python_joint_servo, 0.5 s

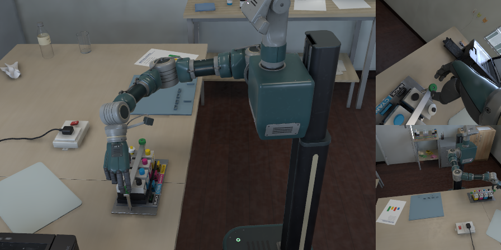R joints 81 12 -82 80 98 -61 -30, 521 173 880, 0 1 -100, -4 100 1, 35, tips 15 22 124, 24 71 126, 6 72 125, -10 41 66, -22 39 60. Torso joints 603. Base. Camera 313 1151 1768, 1 -82 -57, -100 3 -5
arm.servo_j([1.422, 0.210, -1.439, 1.389, 1.714, -1.062, -0.515])
arm.gripper.move(0.035)
arm.move_thumb(0.015, 0.022, 0.124)
arm.move_index(0.024, 0.071, 0.126)
arm.move_middle(0.006, 0.072, 0.125)
arm.move_ring(-0.010, 0.041, 0.066)
arm.move_little(-0.022, 0.039, 0.060)
torso.move(0.603)
base.move(0.000, 0.000, 0.000)

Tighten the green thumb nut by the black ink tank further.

arm.servo_j([1.413, 0.024, -1.363, 1.013, 1.937, -1.460, -1.280])
arm.move_thumb(0.015, 0.021, 0.124)
arm.move_ring(-0.010, 0.041, 0.065)
arm.move_little(-0.021, 0.039, 0.060)
